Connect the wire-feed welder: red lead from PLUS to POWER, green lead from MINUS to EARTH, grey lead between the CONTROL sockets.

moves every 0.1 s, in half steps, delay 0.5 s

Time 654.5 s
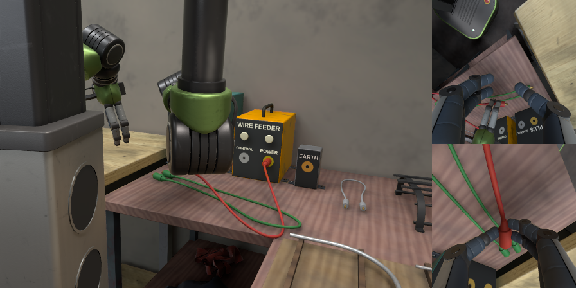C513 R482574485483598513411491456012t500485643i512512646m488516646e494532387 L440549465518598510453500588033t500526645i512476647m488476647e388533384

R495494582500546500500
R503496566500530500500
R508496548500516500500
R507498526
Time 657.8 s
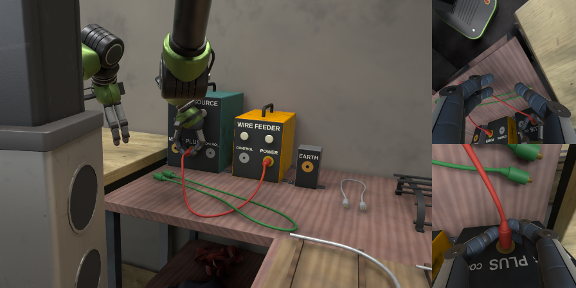C513 R481573527498598518406491533012t500485644i512512646m488516646e483508438 L440549464518598510453500588033t500526645i512476647m488476647e388533384

R501496503
R497496493
R496496491
hold
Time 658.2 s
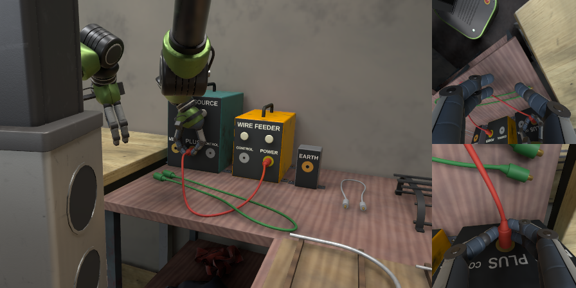C513 R481574527498598518406492533012t500485643i512512646m488516646e483507440 L439549464518598510453500588033t500526645i512476647m488476647e388533384

Rt500537475i500467481m500467482
Rt500533480i500471484m500471485
Rt500530482i500474486m500473487
Rt500534478i500470483m500470484
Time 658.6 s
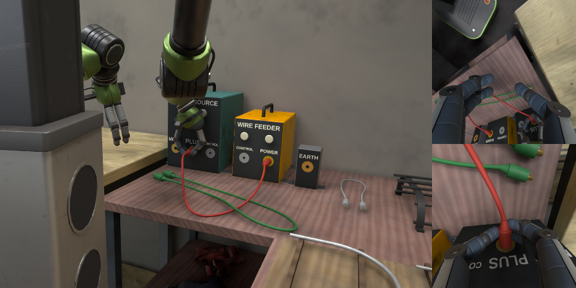C513 R481574527498598519406491533012t500486643i512512646m488516646e483508439 L440549465518598510453500588033t500526645i512476647m488476647e389533384

R499498497500500500500t500536476i500469482m500468483
hold
hold
hold
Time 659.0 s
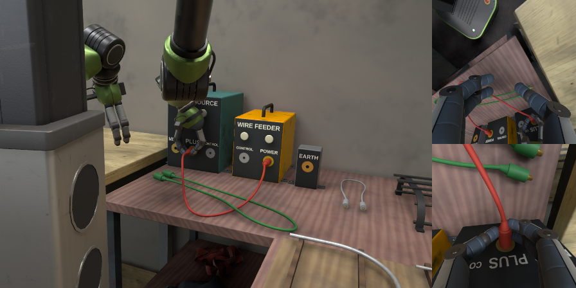C513 R481573527498598520406491533012t500485643i512512646m488516646e483509437 L440549465518598510453500588033t500526645i512476647m488476647e388533384

R499498497
hold
hold
hold
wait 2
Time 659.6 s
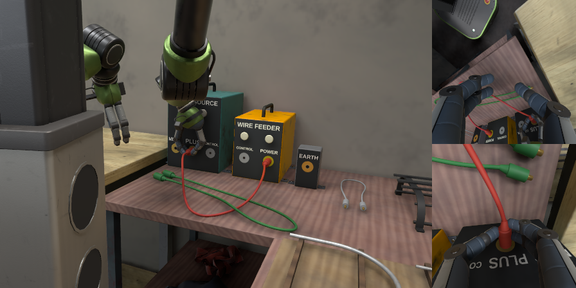C513 R481574527498598520406491533012t500485643i512513646m488516646e483509437 L440549465518598510453500588033t500526645i512476647m488476647e388533384

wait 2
Rt500530482i500474486m500474487
Rt500512495i500490496m500489496
Rt500499500i500501500m500501500
Rt500498500i500502500m500502500
Rt500497500i500503500m500503500
Rt500497500i500503500m500503500
Rt500492501i500509500m500506500
Rt500492501m500505500
Rt500495501
R501498498t500498501
R501496498
R499482490i500501500
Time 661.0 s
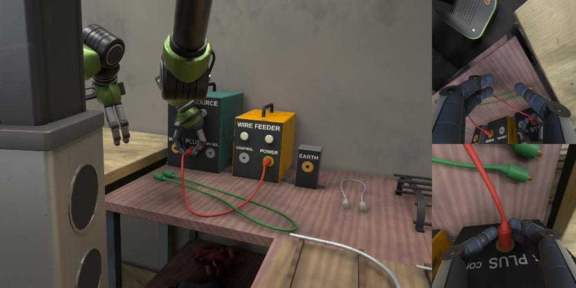C513 R481573527498598519406491533019t500481644i512516647m488520647e483509438 L440549464518598510453500588033t500526645i512476647m488476647e388533384

R497464482500498500500
R494450472500490500500
R490446467501480498500
R488458464502464497500
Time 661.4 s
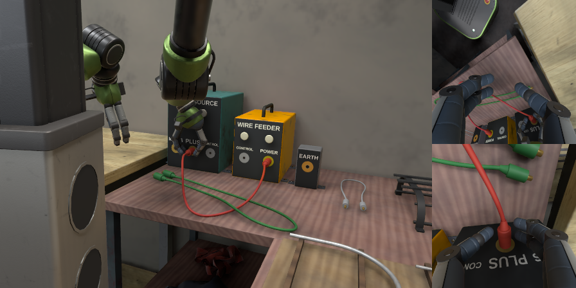C513 R481574527498598519406491533032t500475645i512524647m488524647e483509438 L440549465518598510453500588033t500526645i512476647m488476647e388533384

R484476461502448497500
R481492462503438495500
R479500463503434495500
R479502465504434493500
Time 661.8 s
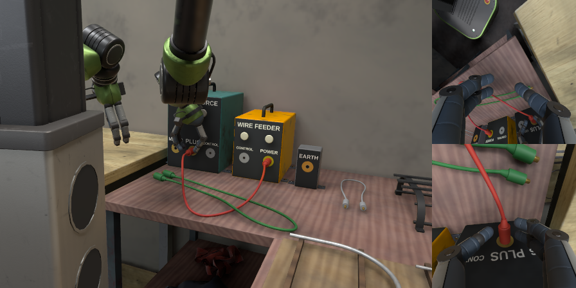C513 R481569525497598519405491531033t500474645i512524647m488524647e484511435 L440549465518598510453500588033t500526645i512476647m488476647e388533384

R479502465504434493500
R479502465503436495500
R479502465505438496500
R483502470505444496500
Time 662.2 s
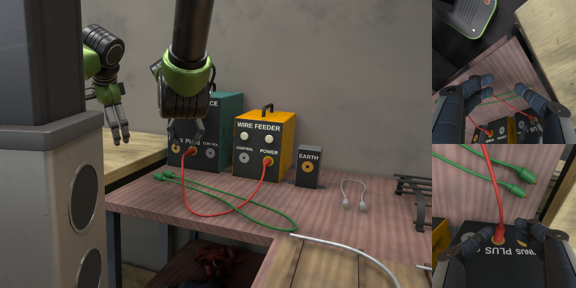C513 R478564519494598519400493505033t500474645i512525647m488524647e484518425 L440549464518598510453500588033t500526645i512476647m488476647e388533384

R486502474504450498500
R488500478502460497500
R490500482501470498500
R493500488501482498500
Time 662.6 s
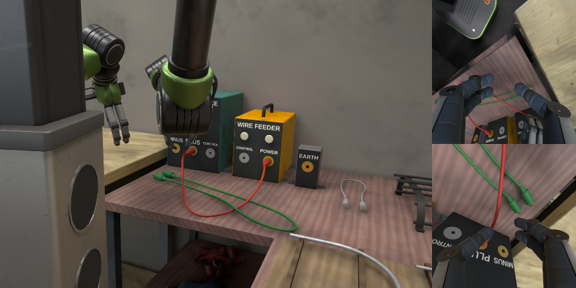C513 R474564513490598518406497465033t500474645i512525647m488524647e485524415 L440549465518598510453500588033t500526645i512476647m488476647e388533384

hold
hold
hold
R494502498500494496500
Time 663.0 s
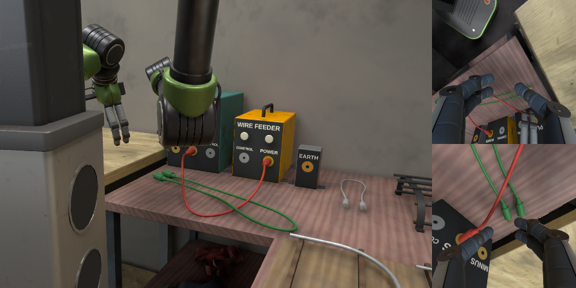C513 R471565509487598516422500438033t500474645i512525647m488524647e487527407 L440549464518598510453500588033t500526645i512476647m488476647e388533384

R487506499502490489500
R479522503504486483500
R475540505506484480500
R479568510505486484500
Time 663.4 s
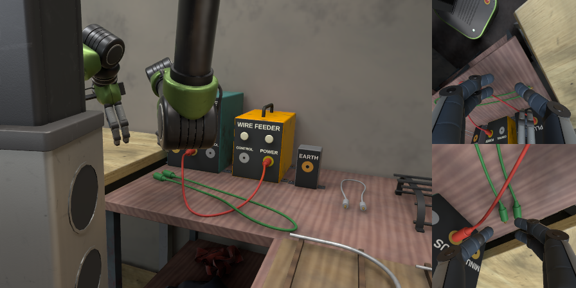C513 R470565507486598515427500432033t500474645i512525647m488524647e488528405 L440549465518598510453500588033t500526645i512476647m488476647e388533384

R489588514504492490500
R507586512
R521570508
R521552504
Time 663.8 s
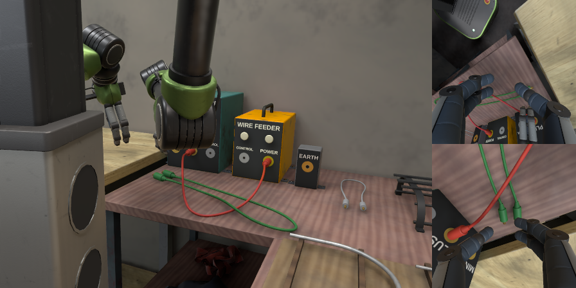C513 R468567508492598516431506427033t500474645i512525647m488524647e487528405 L440549464518598510453500588033t500526645i512476647m488476647e388533384

R512538503
R504524500
hold
hold
